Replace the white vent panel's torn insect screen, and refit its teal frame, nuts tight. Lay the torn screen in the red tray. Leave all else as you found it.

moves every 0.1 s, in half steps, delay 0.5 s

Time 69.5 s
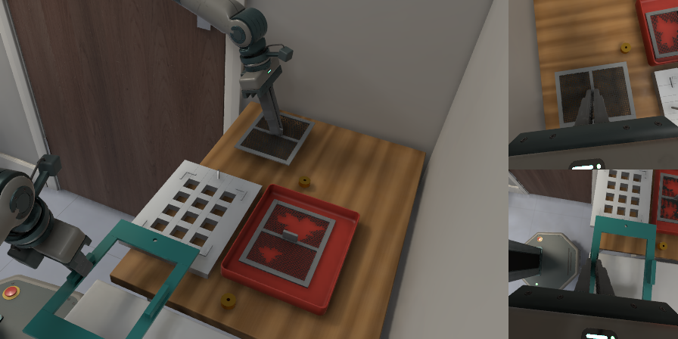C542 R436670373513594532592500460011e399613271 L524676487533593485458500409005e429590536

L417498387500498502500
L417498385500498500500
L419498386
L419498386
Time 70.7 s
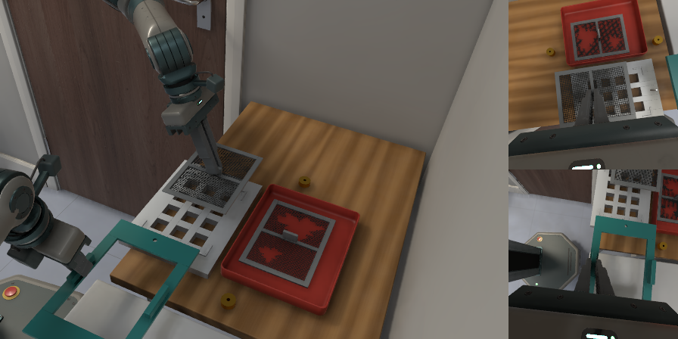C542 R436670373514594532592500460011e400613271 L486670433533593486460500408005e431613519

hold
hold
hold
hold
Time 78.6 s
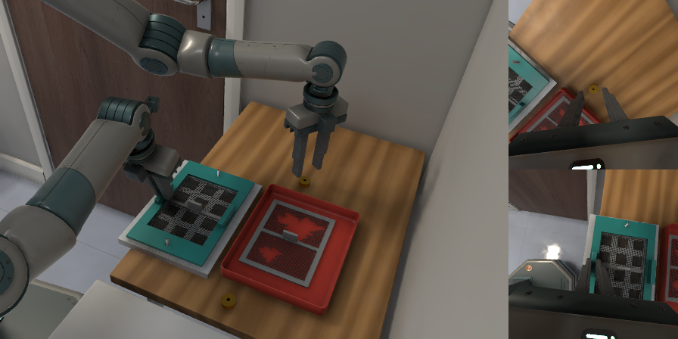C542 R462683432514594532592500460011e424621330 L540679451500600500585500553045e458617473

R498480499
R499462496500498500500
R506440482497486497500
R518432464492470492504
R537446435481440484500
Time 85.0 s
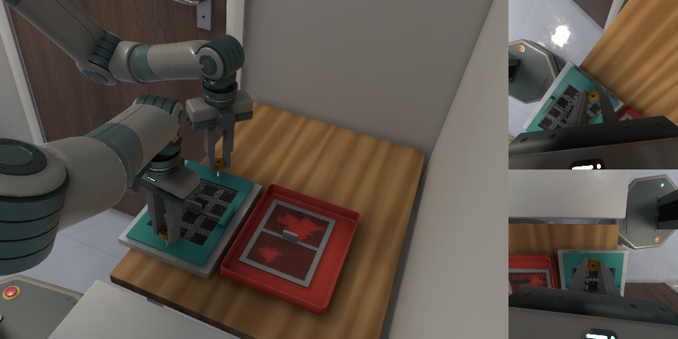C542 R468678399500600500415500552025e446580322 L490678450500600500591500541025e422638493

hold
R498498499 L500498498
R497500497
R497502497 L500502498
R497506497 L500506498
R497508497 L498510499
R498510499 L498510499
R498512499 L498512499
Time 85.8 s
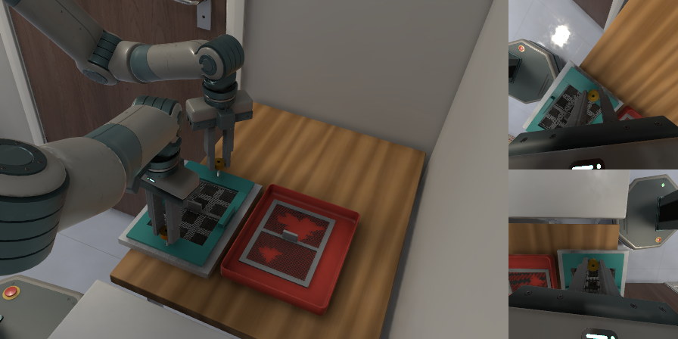C542 R468678399500600500415500552025e446580322 L490678450500600500591500541025e422638493

R498512499 L498512499
R498512499 L498514499
R498510499 L498510499
R498506499 L498506499
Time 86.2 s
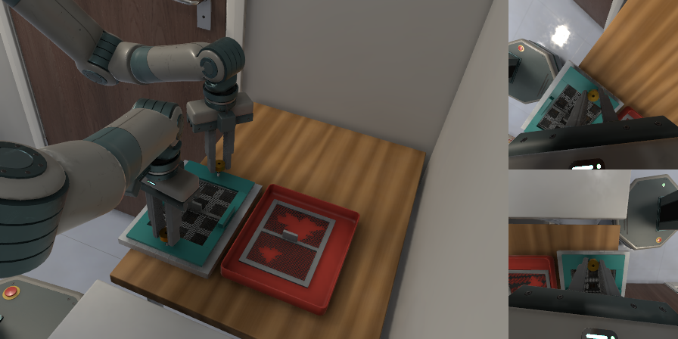C542 R468680398500600500415500552025e446581322 L490680450500600500591500541025e421638493

hold
R498500499
hold
hold
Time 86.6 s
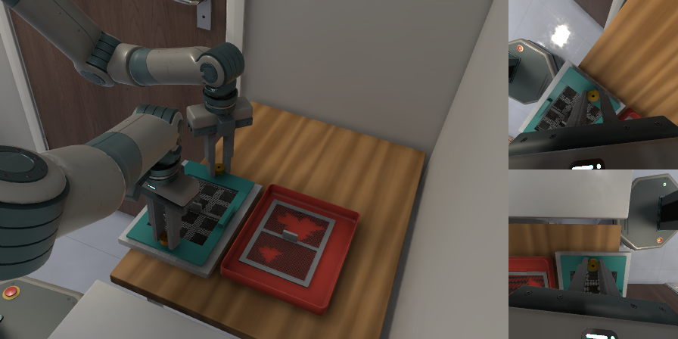C542 R468682398500600500415500552025e446582323 L490682450500600500591500541025e421638492

R498500499500516500500 L498498500500518500500
R498500499500536500500 L500498500500536500490
R498500499500562500500 L500498500500562500500e527458551
R498500499500584500500 L500498500500582500500e535444565
R498500500500608500500 L500498500500608500500
R498500500500626500500 L498498500500626500500
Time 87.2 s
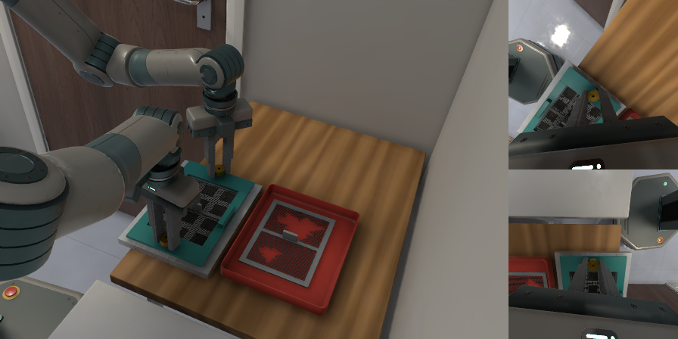C542 R468683398500600500416500554025e446583323 L490683450500600500592500539025e421638493

R498500500500636500500e482542494 L498498500500638500500
R498500499500640500500 L498498500500642500500
R498500499500642500500 L496498501500642500500
R498500499500642500500 L496498501500642500500
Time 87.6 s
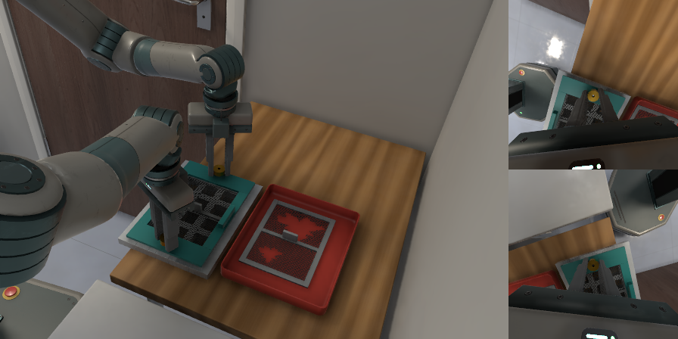C542 R468683399500600500449500586025e444586322 L491683450500600500600500493025e425630502

R498500499500642500500 L496498501500642500500
R498500499500642500500 L498498500500642500500
R498500499500642500500e474550503 L498498500500642500500
R498500499500642500500 L498498500500642500500
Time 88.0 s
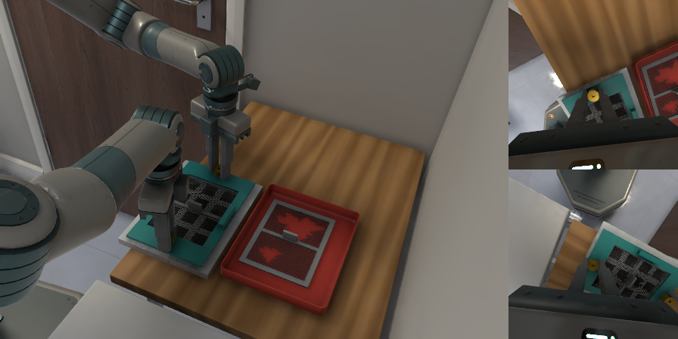C542 R468683399500600500530500595025e441592321 L491683450500600500561500421025e431621510

R498500499500642500500 L498498500500644500500
R498500499500642500500 L498498500500644500500
R498500499500642500500 L498498500500642500500
R498500499500642500500e465554515 L498498500500642500500
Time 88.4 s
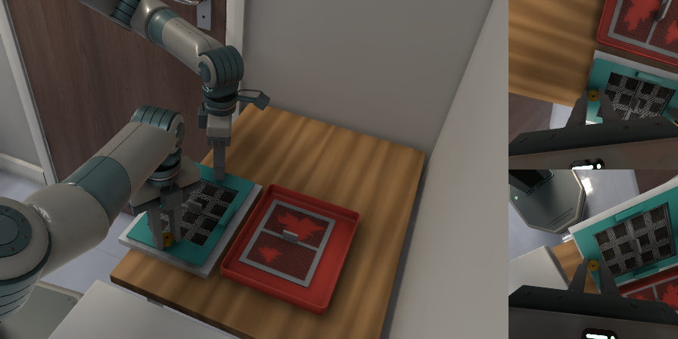C542 R468683399500600500592500538025e438600321 L491683450500600500480500402025e436613515

R498500499500640500500 L498498500500642500500
R497500497500640500500 L498498500500642500500
R497500497500642500500 L498498500500642500500
R497500497500642500500 L498498500500642500500
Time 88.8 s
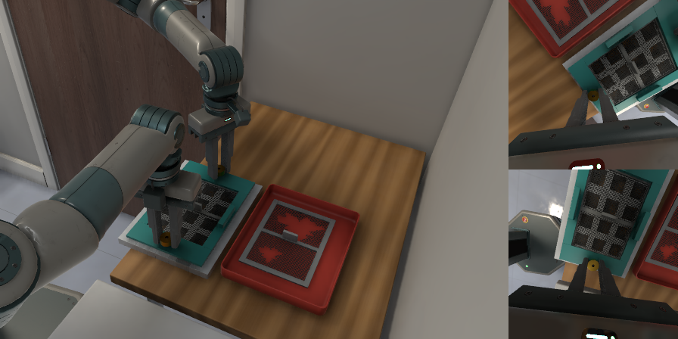C542 R468683399500600500589500454025e433608322 L490683450500600500412500453025e440606518

R498500499500642500500e457552534 L499498502500642500500
R498500499500642500500 L499498502500642500500
R498500499500642500500 L499498502500642500500
R498500499500642500500 L498498500500642500500
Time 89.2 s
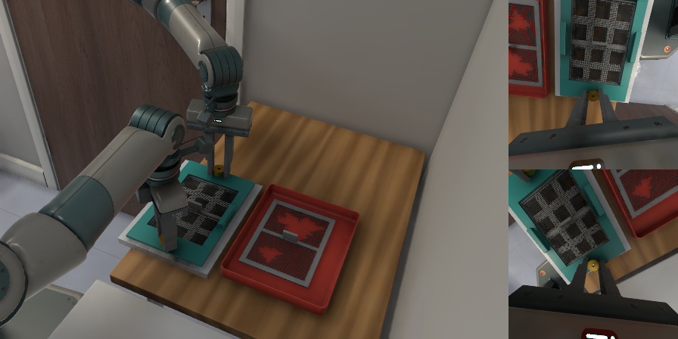C542 R468683399500600500523500403025e426617324 L490683450500600500407500536025e443601519

R498500499500640500500 L498498500500644500500
R496500499500634500500e452540554 L498498500500636500500
R496500499500594500500 L498498500500594500500
R496500499500548500500 L498498500500548500500
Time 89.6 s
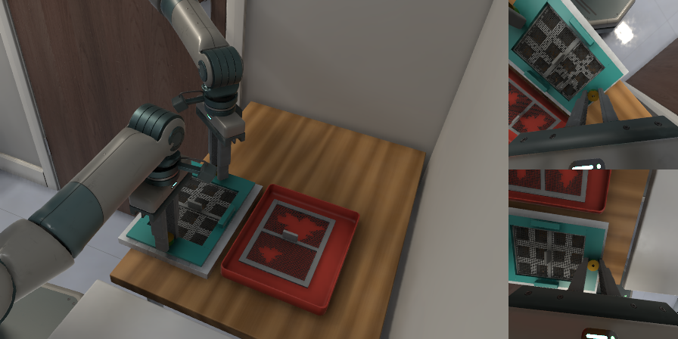C542 R468683399500600500441500420025e418626330 L490683450500600500467500594025e446596520

hold
hold
hold
R498498499500500500500
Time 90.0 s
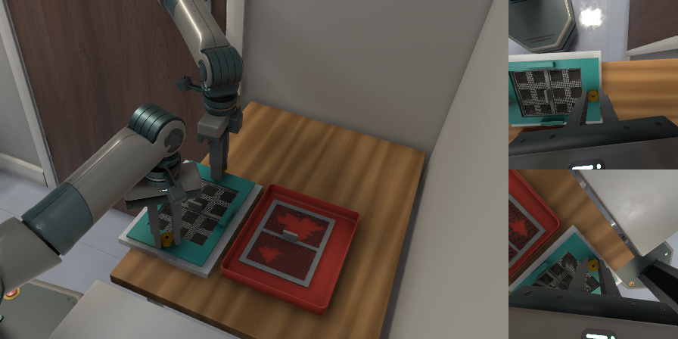C542 R468683399500600500401500485025e410633338 L490683450500600500544500590025e448592520

hold
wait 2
R498498499500500500500
hold
hold
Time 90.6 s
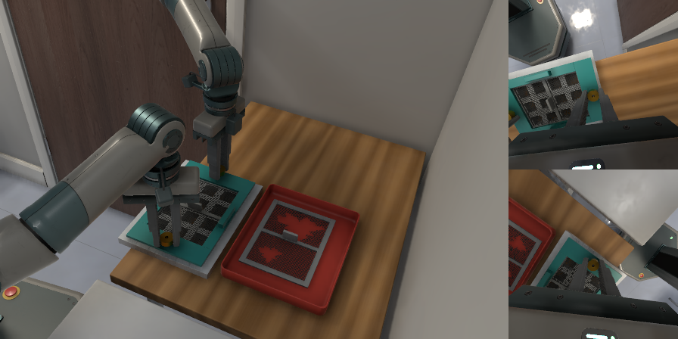C542 R468683398500600500400500492025e410634339 L490683450500600500550500587025e449592520

hold
R498498499500490500512e510492491 L498498500500492500512
R498498500500448498500e551458450 L498498500500452500500
R500498502500402498500e595412412 L498498500502406500500
R499500496500372500500e603394412 L499498496500374500500
R498500492500360502500 L497500497500362500500
R497498495501358504500 L498498499500358500500
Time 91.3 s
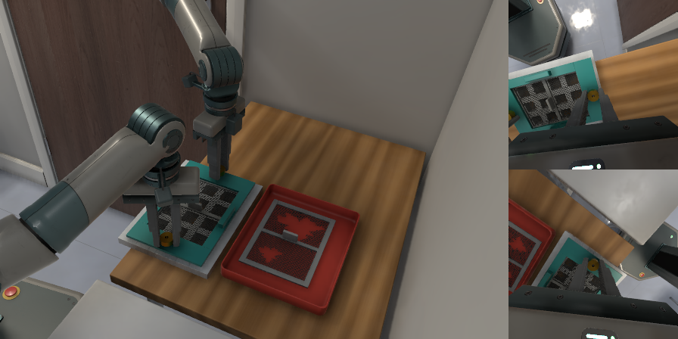C542 R468683398500600500400500492036e410634339 L490683450500600500549500587025e448592520

R496496499501356504500 L496498499502358500500
R496496499500358502500 L498498499502358500500
R498498499500358502500 L498498499502358500500
R498498499500358502500 L498498499500358500500
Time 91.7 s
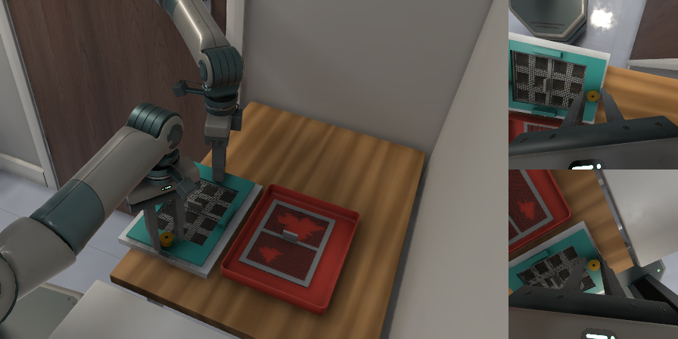C542 R468683399501600499427500432037e424619326 L491683450500600500485500599037e447595520

R498498499500358502500 L498498499500360498500
R498498499502358500500 L498498499501360498500
R498498499502360500500 L498498499502358500500
R498498499500360500500 L498498499500358500500
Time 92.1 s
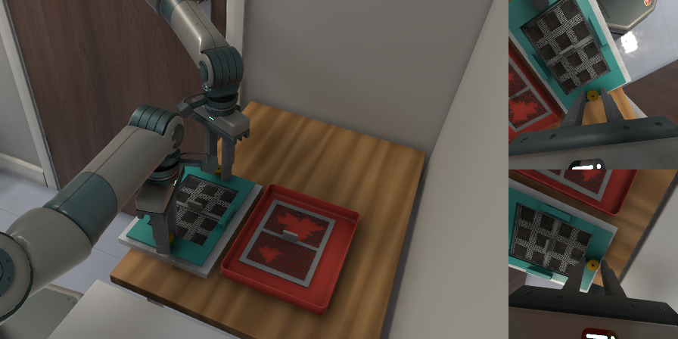C542 R468683399500600499505499400037e432609322 L490683450499600500415500553037e444600519

R498498499500360500500 L498498499500358500500
R498496499500358502500 L498498499500358500500
R498496499500358502500 L498498500500358500500
R498496499500358500500 L498498499500360500500
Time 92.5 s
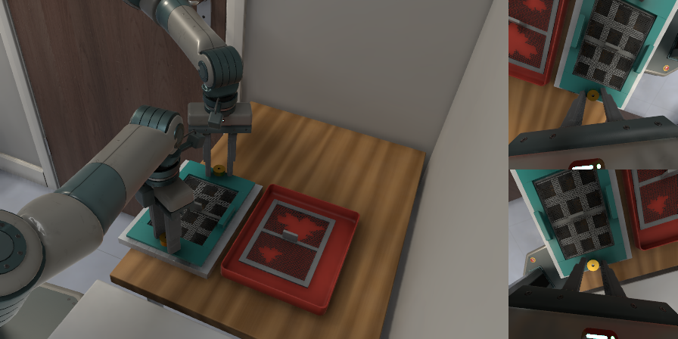C542 R468683399501600500580500439037e437600320 L490683450500600500405500470037e440605518

R498498499500358500500 L498498500502360500500
R498498499500358500500 L498498499502358500500
R498498499498360500500 L498498499502358500500
R500498498500360500500 L498498499500358500500
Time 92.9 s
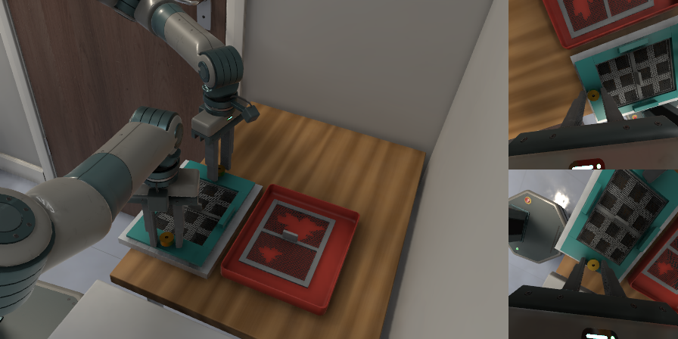C542 R468683399500600500598500521037e441592321 L490683450500600499462499408037e436612516

R498498500500358500500 L498498499500360500500
R498498499500358500500 L498498499500358500500e472550456
R498498500500360500500 L498498499502362500500
R498498499500374500500 L496498499502374500500e486530470
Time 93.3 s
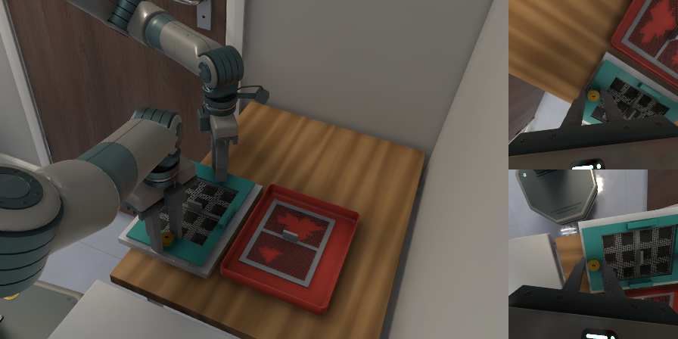C542 R468683399500600500547500588037e444586322 L491683450500600500546500411037e432620511

R498498499498390500500 L496498499502390500500
R498496499500414500500 L498498500502414500500e493518479
R498498499500440500480 L498498499502440500480
R498498499500480500500 L498498500502480500500
